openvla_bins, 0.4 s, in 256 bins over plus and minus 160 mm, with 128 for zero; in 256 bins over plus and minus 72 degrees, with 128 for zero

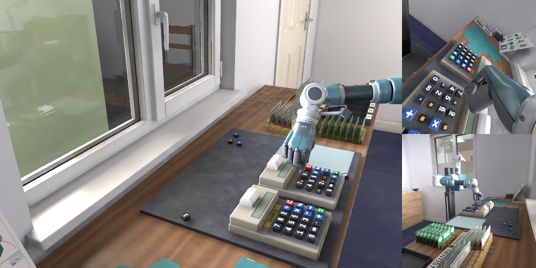R 303 106 1088, 1 91 41, -49 36 -80, 0, tips 23 45 82, 17 50 125, 6 44 75, -10 40 68, -22 38 62. Base. Camera 1413, -1 -91 -42

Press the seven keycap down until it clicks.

129 138 137 107 126 133 0 128 127 127 128 126 127 128 128 128 128 128 128 128 128 128 128 128 128
